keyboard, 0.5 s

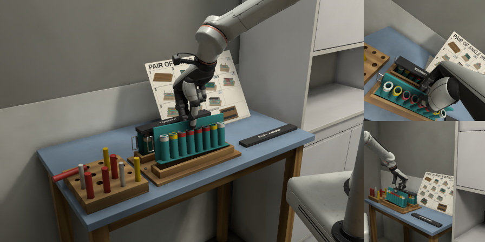R 18 417 1014, 6 99 -15, -48 17 86, 1, tips 21 51 176, 34 72 178, 9 75 177, -14 61 79, -31 60 72. Base. Camera 1357, -1 38 93, 100 1 0

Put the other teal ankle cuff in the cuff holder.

> d6 f7 s5 i5 j3 x1
